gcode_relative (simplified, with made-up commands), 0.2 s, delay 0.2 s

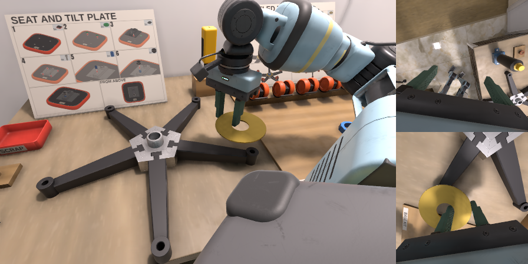R 384 -413 86, -1 0 -100, 99 -12 -1, 40. L 502 264 275, 0 0 -100, 44 -90 1, 110. Base. Head -52 40. Camera 207 -67 361, 47 -60 -65, -79 -62 0

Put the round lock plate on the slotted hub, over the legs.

T1 G91 G1 X39.6 Y38.1 Z1.4 A0.2 B-0.4 C2.1 S0.6
